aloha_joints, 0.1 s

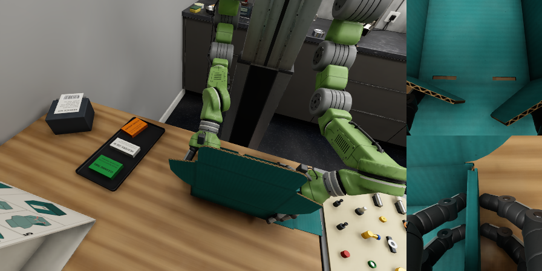R joints -11 -38 73 61 7 -55 117, 594 -120 916, 77 5 -64, 3 -100 -4, 8, tips 19 -12 146, 18 13 144, -18 14 144, -18 -12 142. L joints 9 10 33 59 91 -134 52, 550 109 908, 1 -65 -76, -100 -1 0, 126, tips 19 89 137, 18 -92 137, -18 -65 147, -18 66 147. Torso joints 740. Base. Camera 879 -53 1427, -67 -15 -73, -30 95 9
[0.154, 0.181, 0.585, 1.034, 1.587, -2.332, 0.902, 1.00, 0.019, 0.089, 0.137, 0.018, -0.092, 0.137, -0.018, -0.065, 0.147, -0.018, 0.066, 0.147, -0.193, -0.661, 1.283, 1.059, 0.121, -0.951, 2.051, 0.07, 0.019, -0.012, 0.146, 0.018, 0.013, 0.144, -0.018, 0.014, 0.144, -0.018, -0.012, 0.142, 0.740, 0.000, 0.000, 0.000]

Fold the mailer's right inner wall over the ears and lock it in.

[0.150, 0.185, 0.572, 1.028, 1.575, -2.322, 0.896, 1.00, 0.019, 0.089, 0.137, 0.018, -0.084, 0.142, -0.018, -0.062, 0.148, -0.018, 0.064, 0.148, -0.206, -0.648, 1.202, 1.054, -0.004, -0.817, 2.082, 0.00, 0.018, 0.004, 0.138, 0.018, -0.007, 0.135, -0.018, -0.005, 0.136, -0.018, 0.003, 0.136, 0.738, 0.000, 0.000, 0.000]
